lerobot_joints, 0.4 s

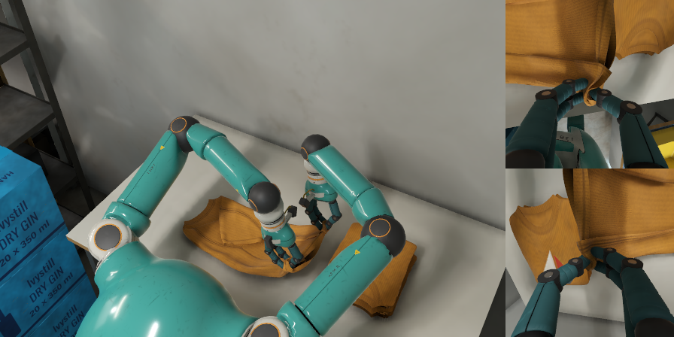R joints 133 48 -84 86 108 -104 -24, 518 -96 143, -8 -22 -97, -1 98 -22, 0, tips 0 -7 145, 12 9 147, -12 12 145. L joints 137 39 -75 116 -77 77 19, 356 -88 144, 9 -22 -97, 0 -98 22, 1, tips 0 7 145, 12 -10 147, -12 -13 146. Torso joints 353. Camera -362 -589 1327, 55 46 -70, 60 -80 -5
{"right_j1.pos": 133.3, "right_j2.pos": 47.9, "right_j3.pos": -84.5, "right_j4.pos": 85.7, "right_j5.pos": 108.0, "right_j6.pos": -103.7, "right_j7.pos": -23.8, "right_grip.pos": 0, "right_thumb_x.pos": 0.0, "right_thumb_y.pos": -6.5, "right_thumb_z.pos": 145.2, "right_index_x.pos": 11.5, "right_index_y.pos": 9.3, "right_index_z.pos": 147.0, "right_middle_x.pos": -11.5, "right_middle_y.pos": 12.0, "right_middle_z.pos": 145.0, "left_j1.pos": 136.8, "left_j2.pos": 39.3, "left_j3.pos": -74.6, "left_j4.pos": 115.9, "left_j5.pos": -77.4, "left_j6.pos": 76.8, "left_j7.pos": 18.7, "left_grip.pos": 1, "left_thumb_x.pos": 0.0, "left_thumb_y.pos": 7.1, "left_thumb_z.pos": 145.3, "left_index_x.pos": 11.5, "left_index_y.pos": -10.1, "left_index_z.pos": 146.8, "left_middle_x.pos": -11.5, "left_middle_y.pos": -12.9, "left_middle_z.pos": 145.5, "t1.pos": 352.6}

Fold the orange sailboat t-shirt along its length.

{"right_j1.pos": 138.1, "right_j2.pos": 51.3, "right_j3.pos": -89.3, "right_j4.pos": 86.5, "right_j5.pos": 110.9, "right_j6.pos": -104.3, "right_j7.pos": -26.8, "right_grip.pos": 0, "right_thumb_x.pos": 0.0, "right_thumb_y.pos": 22.4, "right_thumb_z.pos": 126.0, "right_index_x.pos": 11.5, "right_index_y.pos": -16.0, "right_index_z.pos": 133.6, "right_middle_x.pos": -11.5, "right_middle_y.pos": -8.0, "right_middle_z.pos": 135.6, "left_j1.pos": 139.9, "left_j2.pos": 36.2, "left_j3.pos": -73.9, "left_j4.pos": 111.1, "left_j5.pos": -75.5, "left_j6.pos": 76.4, "left_j7.pos": 18.2, "left_grip.pos": 0, "left_thumb_x.pos": 0.0, "left_thumb_y.pos": -22.1, "left_thumb_z.pos": 126.4, "left_index_x.pos": 11.5, "left_index_y.pos": 15.0, "left_index_z.pos": 133.5, "left_middle_x.pos": -11.5, "left_middle_y.pos": 8.4, "left_middle_z.pos": 135.2, "t1.pos": 352.5}
